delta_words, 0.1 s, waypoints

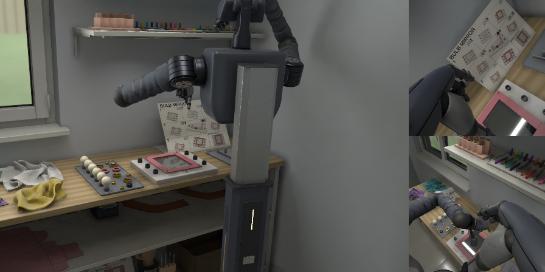R 102 44 1817, -26 87 -42, -85 0 52, 96, tips 15 -12 123, 21 106 124, 4 106 125, -13 107 122, -28 104 102. L -62 412 1923, 0 100 3, 16 3 -99, 71, tips 15 12 123, 15 -105 123, 6 -43 75, -10 -40 66, -21 -39 59. Base. Camera 1503, 1 28 96, 100 -5 0

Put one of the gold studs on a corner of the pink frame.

R right 0 cw 1t500500500 L left 9 down 6 near 1 ccw 1 close 12t500488502i500513502m500500500r500500500l500501499 B500500499
